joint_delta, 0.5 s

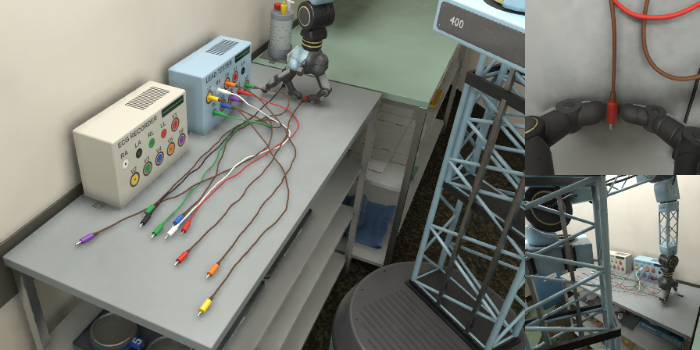R joints 80 66 -1 106 7 4 -32, 159 -585 7, 1 -6 -100, 58 -81 5, 16, tips 0 -21 158, 30 125 157, 0 19 160, -30 125 157. Torso joints 755. Base. Camera 1052 678 790, -42 -70 -57, -87 49 4

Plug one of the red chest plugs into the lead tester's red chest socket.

R432504455517497460504501t500500500i500500500m500501500r500500500 B500500500
